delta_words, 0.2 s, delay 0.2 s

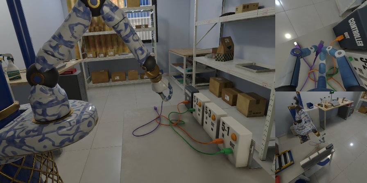R 136 339 853, 39 84 36, 66 2 -75, 8, tips 0 -20 147, 8 5 146, -2 6 142. Base. Camera 1224, -2 32 95, 100 8 0

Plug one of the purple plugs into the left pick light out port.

R right 21 up 6 near 65 tipnear 6 cw 16 tipright 5 close 5t499521489i479484483m513488489 B500500500
